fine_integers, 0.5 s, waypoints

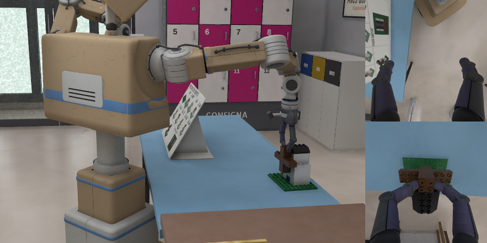R 418 -484 141, 2 2 -100, 68 74 3, 24, tips 0 -21 145, 0 20 145. L 309 239 295, 0 0 -100, -86 50 0, 126, tips 0 75 146, 0 -73 147. Base. Camera -1078 -1103 629, 78 57 -24, 59 -81 1
41836,-48371,14147,11355,29175,371,2424,0,-2067,14469,0,2017,14482,30917,23920,29505,-15648,27196,42,12610,0,7476,14576,0,-7332,14713,0,0,0

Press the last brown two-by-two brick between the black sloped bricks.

41858,-48491,14529,11352,29182,363,2818,0,-2404,14490,0,2280,14536,30882,23878,29534,-15640,27185,44,12610,0,7533,14581,0,-7338,14720,-13,-5,-1
